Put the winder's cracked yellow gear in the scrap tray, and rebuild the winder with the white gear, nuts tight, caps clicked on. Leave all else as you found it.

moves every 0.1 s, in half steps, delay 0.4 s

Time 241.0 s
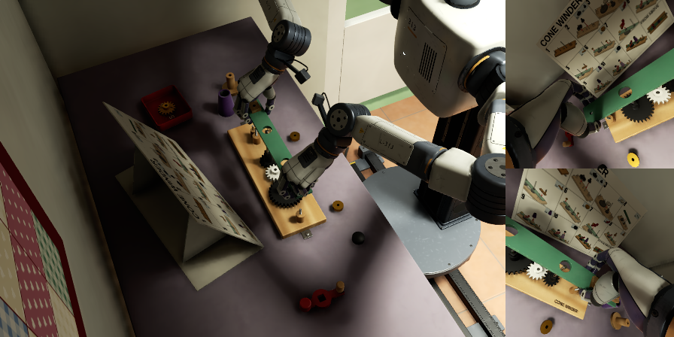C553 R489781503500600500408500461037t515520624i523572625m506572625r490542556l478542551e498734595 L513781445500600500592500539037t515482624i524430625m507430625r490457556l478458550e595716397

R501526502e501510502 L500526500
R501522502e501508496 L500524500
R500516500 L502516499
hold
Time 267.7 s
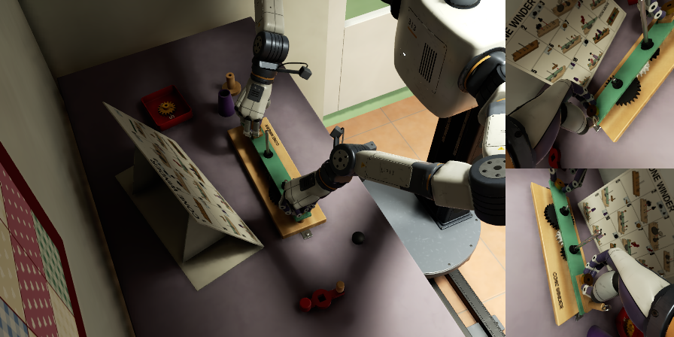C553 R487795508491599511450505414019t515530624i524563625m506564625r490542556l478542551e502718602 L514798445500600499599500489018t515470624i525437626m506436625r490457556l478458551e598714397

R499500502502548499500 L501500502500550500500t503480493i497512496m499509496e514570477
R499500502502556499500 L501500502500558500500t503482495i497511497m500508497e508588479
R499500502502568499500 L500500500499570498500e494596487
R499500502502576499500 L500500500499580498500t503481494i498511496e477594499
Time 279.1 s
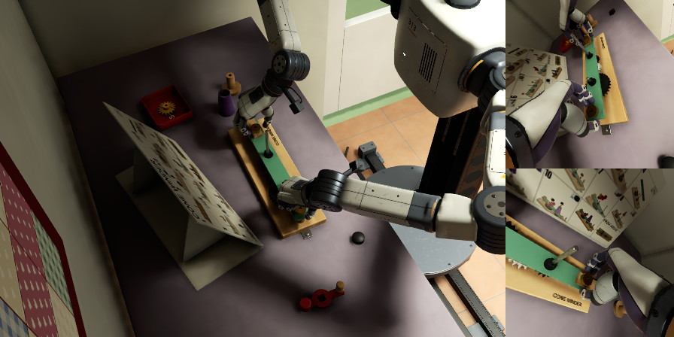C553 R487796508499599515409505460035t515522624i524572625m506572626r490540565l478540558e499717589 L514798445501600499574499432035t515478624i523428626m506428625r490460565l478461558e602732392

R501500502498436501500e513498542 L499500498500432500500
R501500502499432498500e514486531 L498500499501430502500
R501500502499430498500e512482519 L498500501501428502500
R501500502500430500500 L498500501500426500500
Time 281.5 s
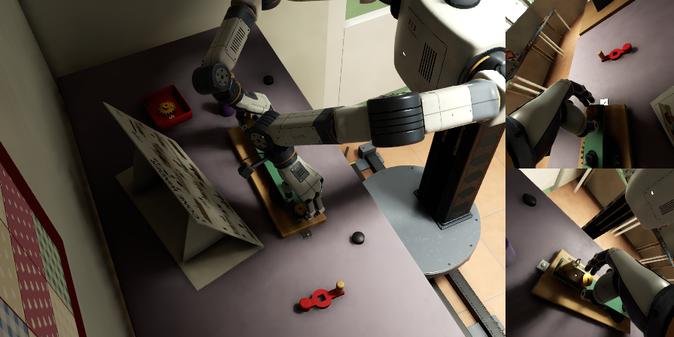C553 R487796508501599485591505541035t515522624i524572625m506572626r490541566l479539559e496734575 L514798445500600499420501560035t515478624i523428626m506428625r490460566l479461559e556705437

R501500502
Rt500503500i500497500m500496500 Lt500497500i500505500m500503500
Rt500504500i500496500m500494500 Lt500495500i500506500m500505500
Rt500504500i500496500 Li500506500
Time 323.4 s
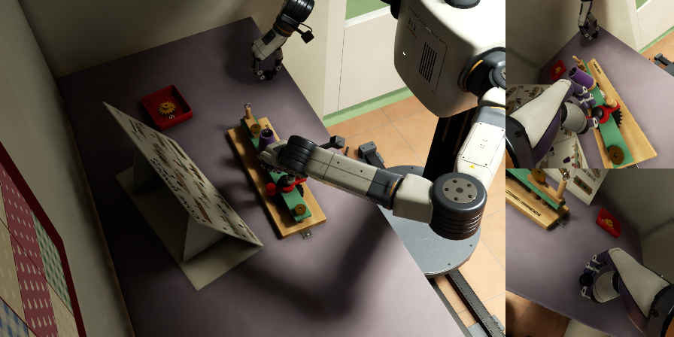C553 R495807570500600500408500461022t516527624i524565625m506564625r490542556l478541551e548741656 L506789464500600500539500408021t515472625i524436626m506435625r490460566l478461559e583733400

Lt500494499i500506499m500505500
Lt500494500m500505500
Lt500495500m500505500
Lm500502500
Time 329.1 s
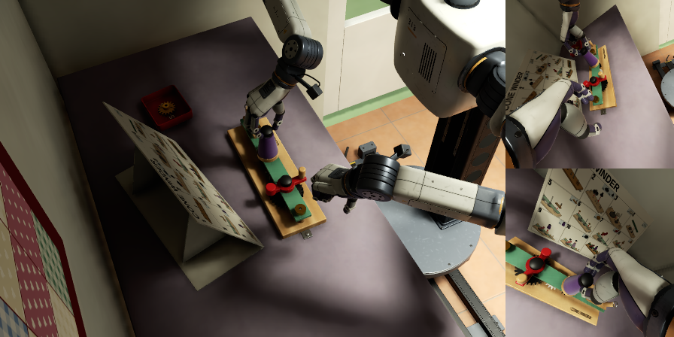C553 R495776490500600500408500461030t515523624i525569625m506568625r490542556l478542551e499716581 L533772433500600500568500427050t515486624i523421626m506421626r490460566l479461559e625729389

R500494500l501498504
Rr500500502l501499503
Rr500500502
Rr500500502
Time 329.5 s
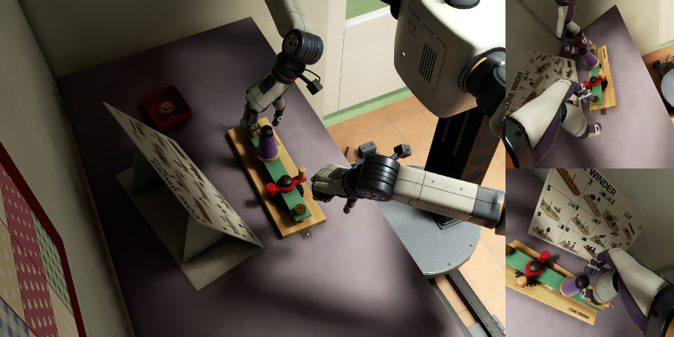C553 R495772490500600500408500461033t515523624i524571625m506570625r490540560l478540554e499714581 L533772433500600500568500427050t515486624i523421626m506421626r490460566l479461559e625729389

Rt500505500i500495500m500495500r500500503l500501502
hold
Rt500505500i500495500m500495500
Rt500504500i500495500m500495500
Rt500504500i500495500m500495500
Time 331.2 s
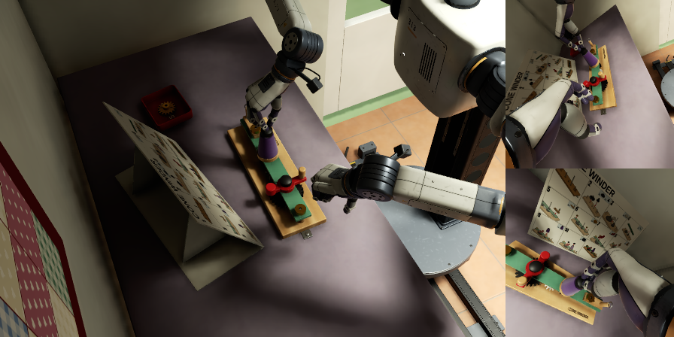C553 R495772489500600500408500461000t515540625i524551626m507551626r490540566l479539560e499714581 L533772433500600500568500427050t515486624i523421626m506421626r490460566l479461559e625729389

R500506500t500503499r500500497
R500510500t500502499i500499499m500499499r500500497l500500498
R500516500t501504499r500501498l500501498e499500498
R500518500
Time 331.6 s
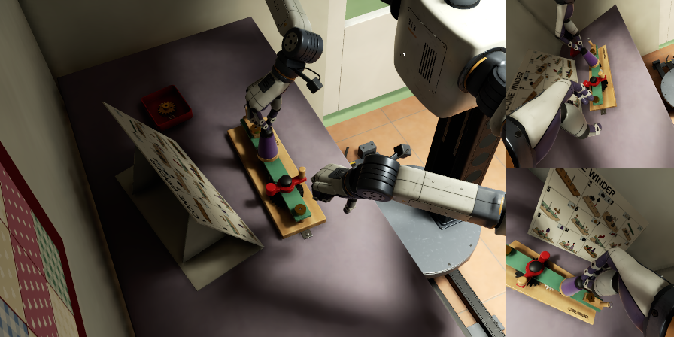C553 R495772489500600500408500461000t515542624i524550626m506550625r490540564l479539558e499714581 L533772433500600500568500427050t515486624i523421626m506421626r490460566l479461559e625729389

R501524502t501508498i499497499m500497499
R501528502
R498528501
hold
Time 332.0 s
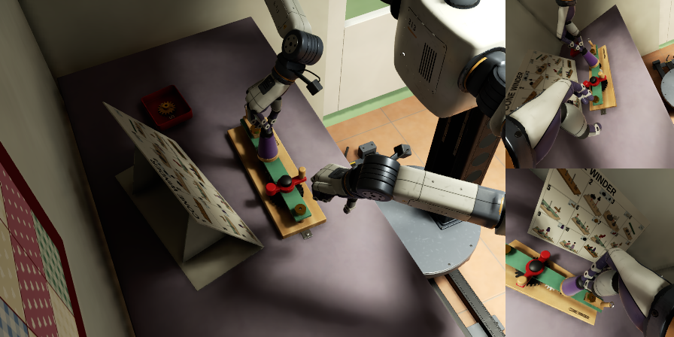C553 R495773489500600499408500461000t514540624i523547625m506549624r490540561l479540555e499714581 L533772433500600500568500427050t515486624i523421626m506421626r490460566l479461559e625728389

hold
R499512502t502505498i500499500m500501500l500500501
R499492502t501493500i502512502m501513502r500500502l500500502
R498472509t501479500i501526501m501526501r500499503l500499504
R496452520t500475500i502526501m500527500r500499503l500498503
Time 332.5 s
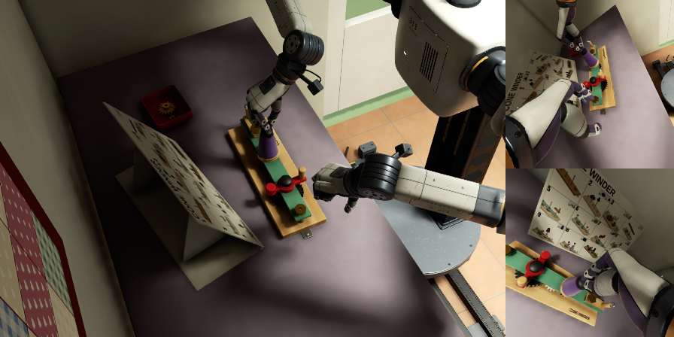C553 R495774489499600499408499461000t514540625i523547625m506548624r490541561l479540555e499714581 L533772433499600500568500427050t515486624i523421626m506421626r490460566l479461559e625729389

R494450548i500521498r500500502l500499503
R487460573r500500502e516484579
R482472591i499505499e521492598
R480482598e525506603
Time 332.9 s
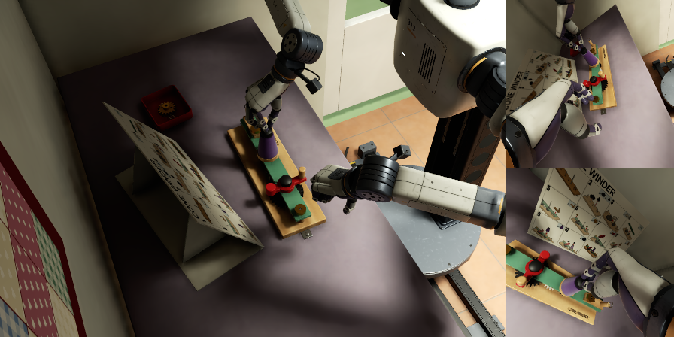C553 R494770491500600500408500461023t515528625i524563628m507567626r490540564l479540558e500712583 L532773433500600500568500427050t515486624i523421626m506421626r490460566l479461559e625729389

R480488600e530518606
R482492599e537520602
R482496599
R480498598
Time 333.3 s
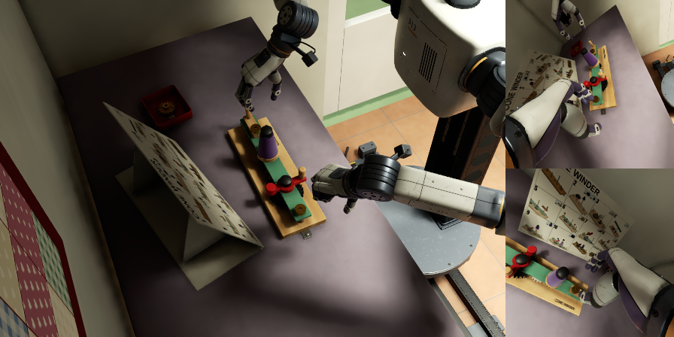C553 R491762506500600500408500461049t515515624i524579625m507579625r490540566l478539560e504711603 L532772433500600500568500427050t515486624i523421626m506421626r490460566l479461559e625728389

R480500600
R482502598
R486502584
R488502562
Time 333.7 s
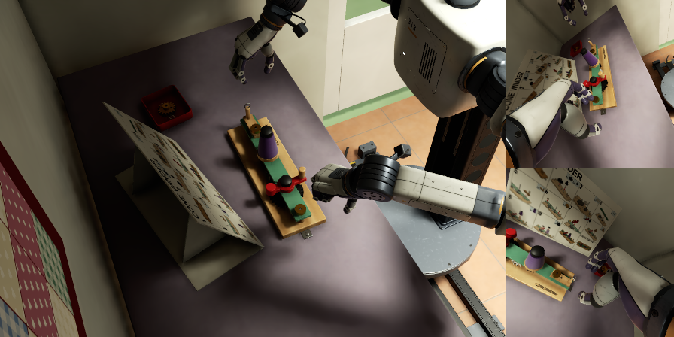C553 R487761530500600499408500461050t515514624i524579625m507579625r490540566l478539560e512717624 L533772433500600500568500427050t515486624i523421626m506421626r490460566l479461559e625729389

R492502534
hold
hold
hold
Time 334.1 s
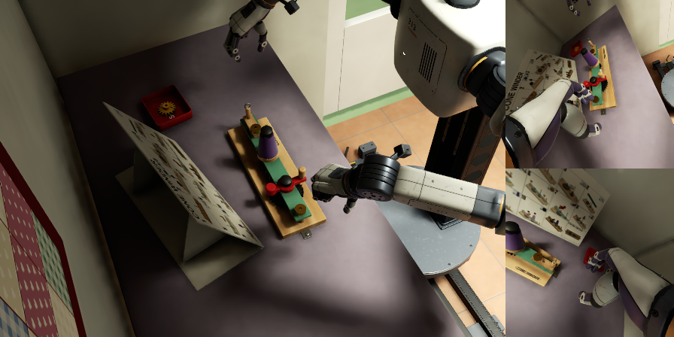C553 R484761546500600499408500461050t515514624i524579625m507579625r490540566l478539560e523724639 L533772433500600500568500427050t515486624i523421626m506421626r490460566l479461559e625729389

hold
hold
hold
hold
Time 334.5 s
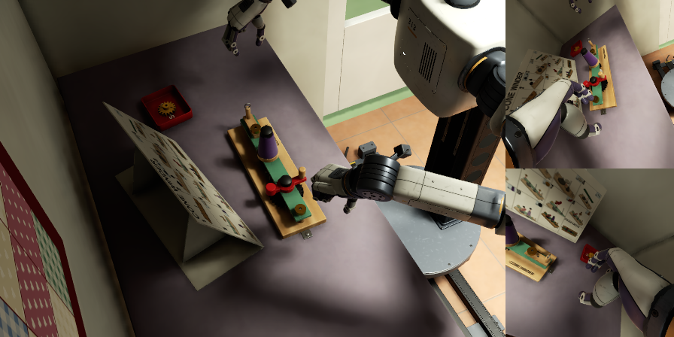C553 R483761549500600500408500461050t515514624i524579625m507579625r490540566l478539560e524725640 L533772433500600500568500427050t515486624i523421626m506421626r490460566l479461559e625729389

hold
hold
hold
hold
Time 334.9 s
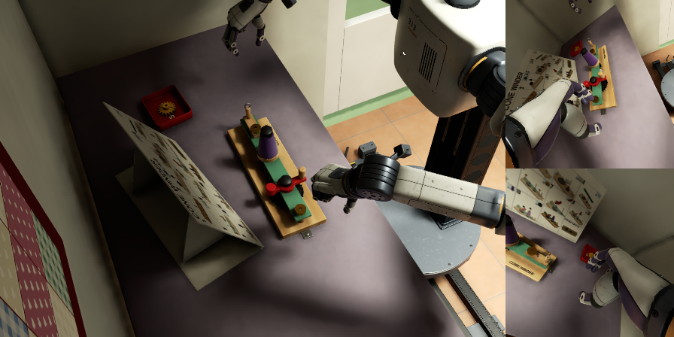C553 R483761549500600500408500461050t515514624i524579625m507579625r490540566l478539560e524725640 L533772433500600500568500427050t515486624i523421626m506421626r490460566l479461559e625729389

hold
hold
hold
hold
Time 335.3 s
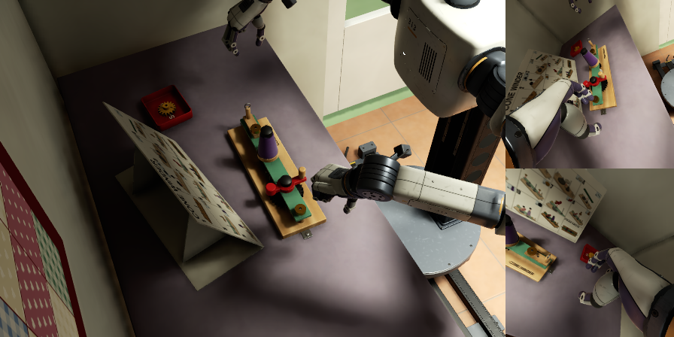C553 R483761549500600500408500461050t515514624i524579625m507579625r490540566l478539560e524725640 L533772433500600500568500427050t515486624i523421626m506421626r490460566l479461559e625729389

done
